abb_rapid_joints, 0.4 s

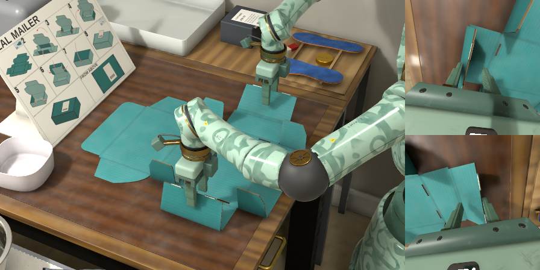R joints 91 24 -92 99 108 -102 116, 492 -70 59, 1 0 -100, -12 -99 0, 44. L joints 83 56 -79 90 110 -102 58, 547 352 59, -1 1 -100, -12 -99 -1, 44. Torso joints 213. Base. Camera 168 1358 1101, 26 -73 -63, -94 -33 -1
T_ROB_R: MoveAbsJ [90.7,23.7,-92.2,99.4,108.1,-102.2,115.6], vmax, fine, tool0;
T_ROB_R: g_MoveTo 44.2;
T_ROB_L: MoveAbsJ [83.4,55.7,-79.1,89.9,109.9,-102.0,58.4], vmax, fine, tool0;
T_ROB_L: g_MoveTo 44.1;
Set_torso [213.0];
Set_base [0.0,0.0,0.0];

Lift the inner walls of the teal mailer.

T_ROB_R: MoveAbsJ [90.6,24.1,-92.1,99.7,108.0,-102.0,115.3], vmax, fine, tool0;
T_ROB_R: g_MoveTo 4.2;
T_ROB_L: MoveAbsJ [83.2,56.0,-79.0,89.9,109.8,-101.7,58.0], vmax, fine, tool0;
T_ROB_L: g_MoveTo 4.2;
